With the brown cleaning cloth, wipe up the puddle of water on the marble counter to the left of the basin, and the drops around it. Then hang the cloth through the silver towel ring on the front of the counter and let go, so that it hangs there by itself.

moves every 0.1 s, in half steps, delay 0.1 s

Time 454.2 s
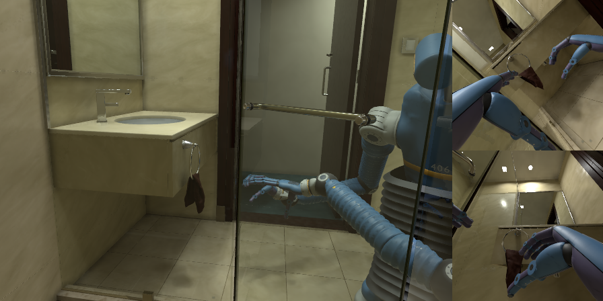C512 R529619593417511446465414538055t507491643i523561643m506561642r489571638e693626658 L548618547451584524575555463116t515527639i527339611m504328617r482337612e636610412

R506494501e499496506
Re495502503
hold
Ri500501500m500501501r500501500
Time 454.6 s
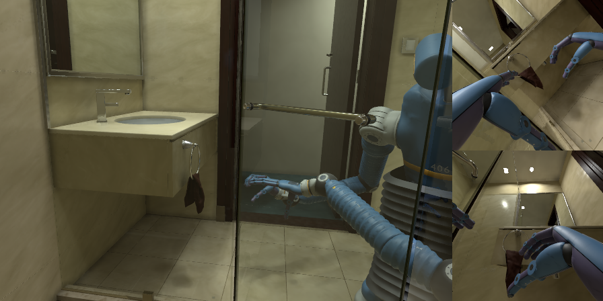C512 R529619593416511446465414537055t507491643i523561643m506561642r489571638e693626659 L548619547451584524575555463116t515527639i527339611m504328617r482337612e636610412

Rt502495499i500512502m500512503r500510501
Rt505488497i500532502m500529503r501520502
Rt508488498i500541501m500543500r501528501
Rt506489498i499530499
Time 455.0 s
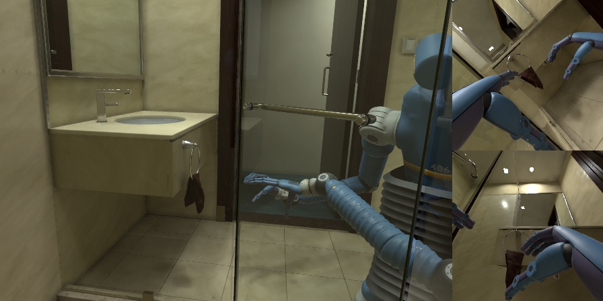C512 R529618593416511446465414537084t511483641i523583645m506581645r490586640e693626659 L548618547451584524575555463116t515527639i527339611m504328617r482337612e636610412

Rt503492498i500520497m500517498r500517499
Rt500494498m500508498r500513498
hold
hold
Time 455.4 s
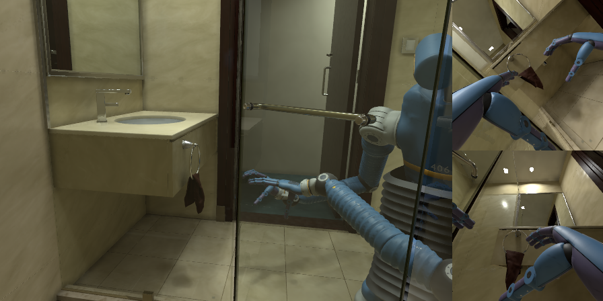C512 R529618593416511446465414537116t515474639i523610643m506609643r490609638e693626659 L548618547451584524575555463116t515527639i527339611m504328617r482337612e636610412

hold
hold
hold
hold
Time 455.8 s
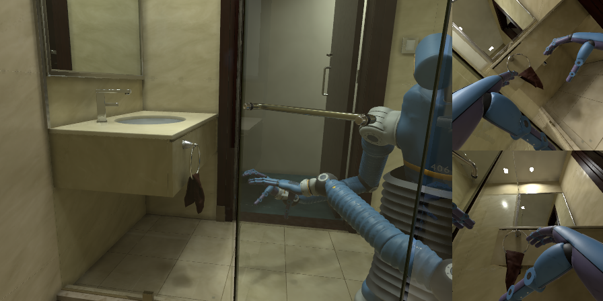C512 R529618593416511446465414537116t515473639i523611642m506611642r490612637e693626659 L548618547451584524575555463116t515527639i527339611m504328617r482337612e636610412

hold
hold
hold
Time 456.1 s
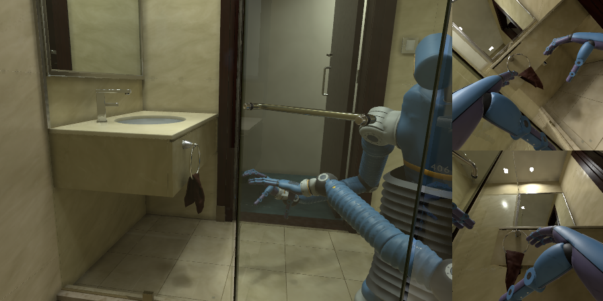C512 R529618593416511446465414537116t515473639i523611642m506611642r490612637e693626659 L548618547451584524575555463116t515527639i527339611m504328617r482337612e636610412

hold
hold
hold
hold
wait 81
done
